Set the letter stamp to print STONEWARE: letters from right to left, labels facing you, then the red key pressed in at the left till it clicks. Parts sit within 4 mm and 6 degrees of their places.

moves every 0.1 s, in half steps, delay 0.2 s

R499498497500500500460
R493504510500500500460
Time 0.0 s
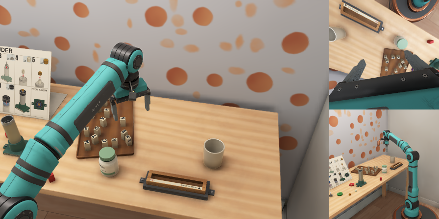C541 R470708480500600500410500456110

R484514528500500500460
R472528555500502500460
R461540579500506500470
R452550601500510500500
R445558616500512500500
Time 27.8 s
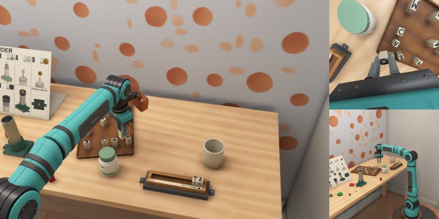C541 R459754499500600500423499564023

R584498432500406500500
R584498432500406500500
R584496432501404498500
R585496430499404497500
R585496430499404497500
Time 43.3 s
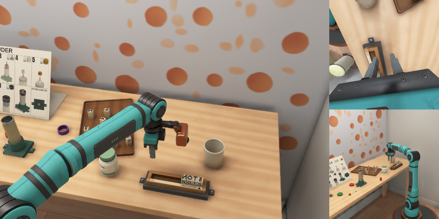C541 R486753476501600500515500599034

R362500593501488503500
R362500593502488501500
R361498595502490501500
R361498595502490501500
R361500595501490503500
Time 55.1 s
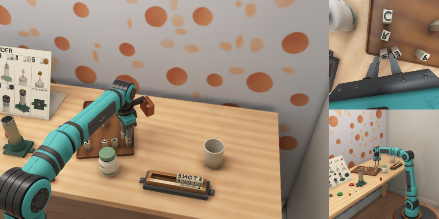C541 R459766512500600500449500586029

R499508497
R499522497
R501536498
R501542498
R501532498
R499520497
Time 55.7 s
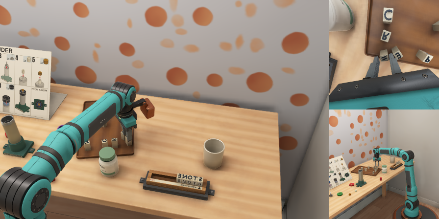C541 R459770512500600500449500586029

hold
hold
R499498497
R499498497500500500472
hold
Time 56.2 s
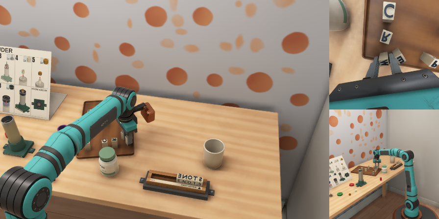C541 R459775512500600500449500586029

R499496497
hold
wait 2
R499474497
R500450496
R507418488501502498500
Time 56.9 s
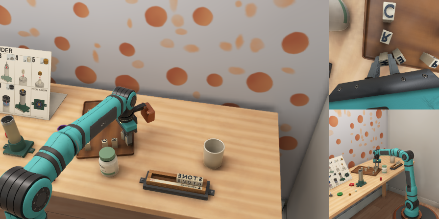C541 R459775512500600500449500586023

R518404473500506500500
R542408444500520500500
R565428415500532500500
R584454392500542500500
R589474384498548499500
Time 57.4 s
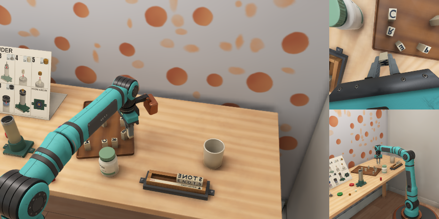C541 R464758506500600500455500589023

R591488380498550499500
R594496379499550497500
R594500379499548497500
R593504381499548497500
R587510390498544499500
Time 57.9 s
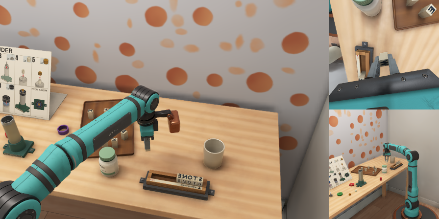C541 R484754481499600501490499600023

R578518401498538499500
R565532419498526499500
R550540439498516499500
R534544462
R519540482
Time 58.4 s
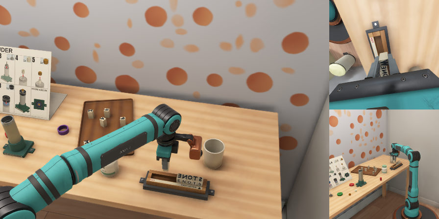C541 R502758460499600500519500598023

R508526492501502498500
hold
R499502497
hold
hold
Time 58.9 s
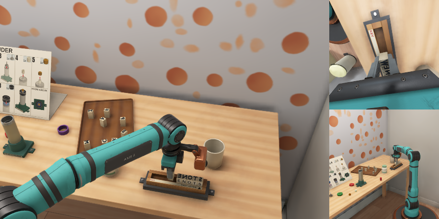C541 R505764457500600500522500598023

R501500498
R503502499
R505506498
R506508496
R507510494
R506510496
